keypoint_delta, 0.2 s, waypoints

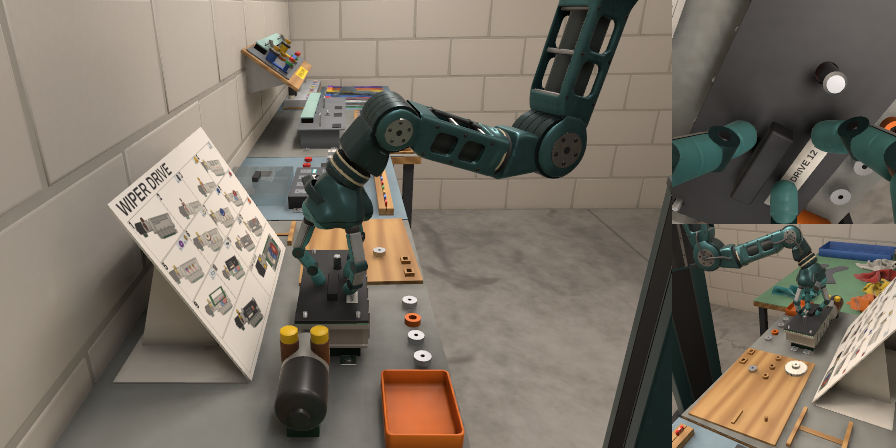R -1 375 679, 0 100 0, 100 0 -2, 40, tips 0 -28 152, 25 14 152, -25 14 152. Base. Camera 1329, -1 39 92, 100 2 0

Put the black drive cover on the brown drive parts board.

R500501500512499500488499500t500507500i495497500m506497500 B500500500
